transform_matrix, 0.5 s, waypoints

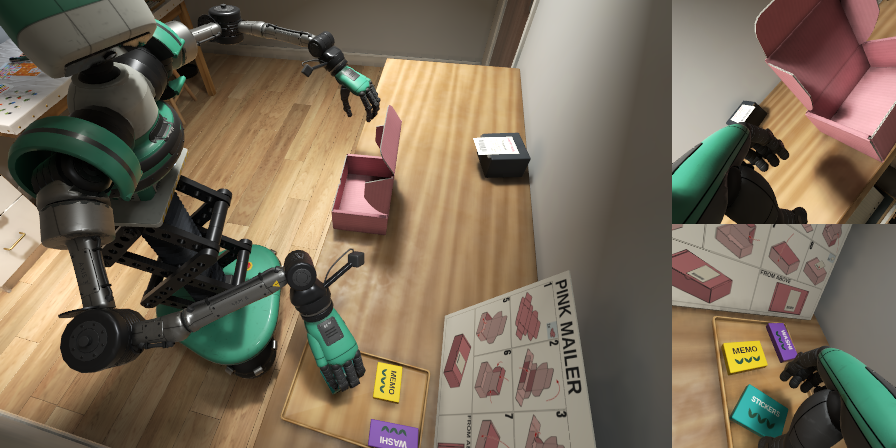R 517 -461 881, -1 0 -100, 51 -86 0, 66, tips 15 6 125, 21 87 125, 4 87 126, -13 88 122, -27 87 110. L 580 241 936, 13 -9 -99, -81 57 -16, 57, tips 15 -11 124, 21 -83 125, 4 -83 126, -12 -83 121, -27 -85 109. Base. Camera 541 -687 1591, -4 62 -79, 100 -1 -6
right matrix: 0.863 0.505 -0.012 0.517 0.505 -0.863 -0.002 -0.461 -0.012 -0.004 -1.000 0.881; gripper: 0.066; thumb: 0.015 0.006 0.125; index: 0.021 0.087 0.125; middle: 0.004 0.087 0.126; ring: -0.013 0.088 0.122; little: -0.027 0.087 0.110
left matrix: -0.575 -0.808 0.131 0.580 -0.818 0.568 -0.089 0.241 -0.002 -0.159 -0.987 0.936; gripper: 0.057; thumb: 0.015 -0.011 0.124; index: 0.021 -0.083 0.125; middle: 0.004 -0.083 0.126; ring: -0.012 -0.083 0.121; little: -0.027 -0.085 0.109
base: 0.000 0.000 0.000

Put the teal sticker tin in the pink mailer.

right matrix: 0.869 0.495 -0.010 0.517 0.495 -0.869 -0.003 -0.466 -0.011 -0.002 -1.000 0.814; thumb: 0.015 0.007 0.125; little: -0.027 0.090 0.110
left matrix: -0.575 -0.807 0.132 0.580 -0.818 0.568 -0.090 0.241 -0.002 -0.159 -0.987 0.937; little: -0.027 -0.084 0.109
